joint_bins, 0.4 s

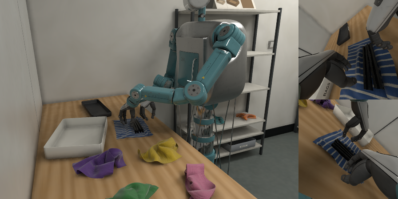R joints 5 17 -48 118 -12 -90 56, 322 -87 42, -14 2 -99, 98 -13 -14, 19, tips 15 29 124, 21 64 125, 4 64 125. L joints 41 9 -54 75 46 -57 -20, 470 -33 52, -1 0 -100, -43 90 1, 34, tips 15 -22 125, 21 -71 125, 4 -71 125. Torso joints 377. Base. Camera 800 1097 532, -36 -89 -29, -92 38 -2

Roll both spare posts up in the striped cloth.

131 127 128 120 124 136 129 51 128 128 128 128 128 128 128 128 128 134 105 126 88 123 145 124 90 128 128 128 128 128 128 128 128 128 128 128 128 128
